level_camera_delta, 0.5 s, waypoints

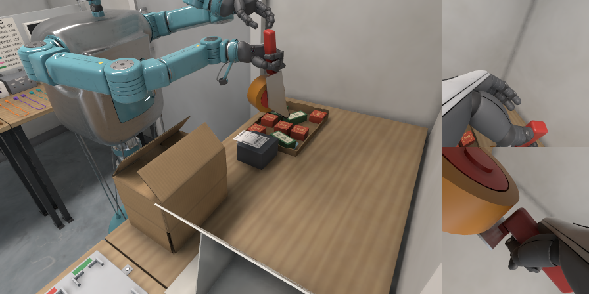R 153 250 749, 55 3 -84, 84 -4 55, 0, tips 38 74 92, 20 33 102, 6 32 71. L 107 161 833, 49 45 -75, -83 0 -55, 42, tips 15 -18 124, 21 -75 125, 4 -75 125. Base. Camera 645, -4 57 82, 100 6 0

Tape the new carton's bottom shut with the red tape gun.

R499500497501500500500t498512485i499493495m500501500 L499500497500500500501t500500500i499500500m500501501 B498503502
